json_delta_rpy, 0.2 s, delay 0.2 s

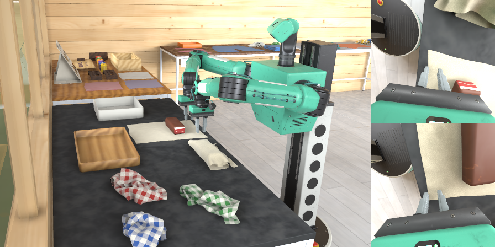R 428 -273 24, 0 0 -100, 100 -1 0, 23. L 437 -84 23, 0 0 -100, 100 -1 0, 23. Base. Camera 1087 1488 649, -32 -89 -33, -94 33 2

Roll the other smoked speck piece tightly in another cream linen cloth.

{"right": {"position": {"x": -0.2, "y": 1.0, "z": 0.1}}, "left": {"position": {"x": -0.6, "y": 1.8, "z": 0.1}}}
